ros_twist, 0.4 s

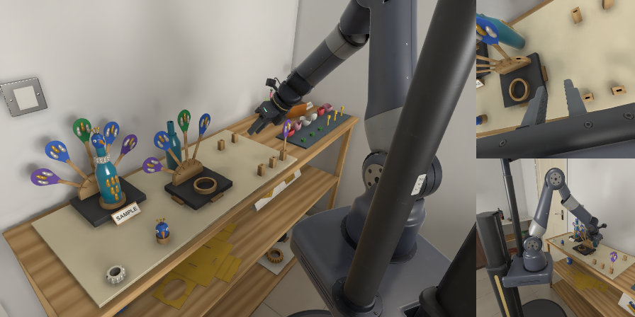R 516 125 186, 38 44 -81, 49 -84 -23, 28. Base. Camera -302 481 625, 80 -29 -52, -33 -94 2

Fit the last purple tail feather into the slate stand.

twist: {linear: {x: 0.002, y: -0.241, z: -0.058}, angular: {x: -0.27, y: -0.17, z: 0.01}}
gripper: {position: 0.028}
cmd_vel: {linear: {x: 0.000, y: 0.000}, angular: {z: 0.000}}
